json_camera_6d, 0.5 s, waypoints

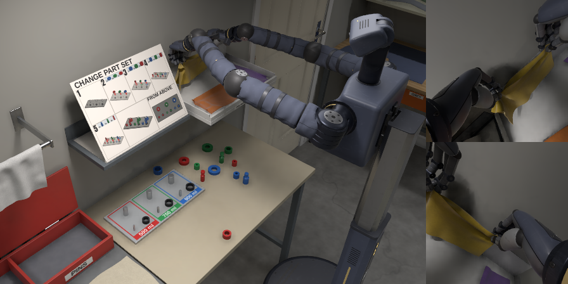R -29 -418 2025, -41 55 73, -74 -67 8, 0, tips 16 40 124, 21 51 126, 4 47 125, -12 47 122, -27 49 110. L -134 -340 1902, -16 66 73, 56 67 -48, 0, tips 15 -45 122, 22 -56 126, 5 -54 125, -13 -48 122, -27 -50 109. Base. Camera 1431, 4 -79 -62
{"right": {"position": [-0.029, -0.418, 2.025], "rotation": [-0.530, 0.504, -0.682, -0.740, -0.668, 0.081], "gripper": 0.000, "thumb": [0.016, 0.040, 0.124], "index": [0.021, 0.051, 0.126], "middle": [0.004, 0.047, 0.125], "ring": [-0.012, 0.047, 0.122], "little": [-0.027, 0.049, 0.110]}, "left": {"position": [-0.134, -0.340, 1.902], "rotation": [0.810, -0.337, 0.480, 0.565, 0.669, -0.483], "gripper": 0.000, "thumb": [0.015, -0.045, 0.122], "index": [0.022, -0.056, 0.126], "middle": [0.005, -0.054, 0.125], "ring": [-0.013, -0.048, 0.122], "little": [-0.027, -0.050, 0.109]}, "base": [0.000, 0.000, 0.000]}

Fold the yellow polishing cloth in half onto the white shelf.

{"right": {"position": [-0.031, -0.420, 2.026], "rotation": [-0.532, 0.504, -0.681, -0.736, -0.673, 0.077], "gripper": 0.000, "thumb": [0.021, 0.078, 0.101], "index": [0.018, 0.026, 0.113], "middle": [0.005, 0.035, 0.118], "ring": [-0.012, 0.047, 0.122], "little": [-0.027, 0.049, 0.110]}, "left": {"position": [-0.135, -0.341, 1.904], "rotation": [0.811, -0.334, 0.481, 0.562, 0.674, -0.480], "gripper": 0.000, "thumb": [0.020, -0.077, 0.103], "index": [0.019, -0.033, 0.115], "middle": [0.005, -0.043, 0.119], "ring": [-0.013, -0.049, 0.122], "little": [-0.027, -0.051, 0.109]}, "base": [0.000, 0.000, 0.000]}
